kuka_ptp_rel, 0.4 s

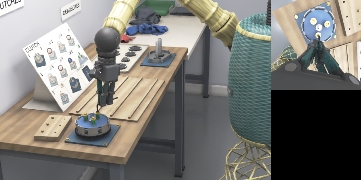R joints 134 7 54 95 130 63 33, 705 130 118, 9 -1 -100, 53 -85 5, 4. Torso joints 484. Base. Camera 714 1639 793, -7 -92 -39, -100 9 -3

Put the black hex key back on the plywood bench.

PTP_REL {A1 1.15, A2 -1.40, A3 -1.33, A4 -0.29, A5 1.86, A6 -0.61, A7 5.10}
GRIP(0.0)
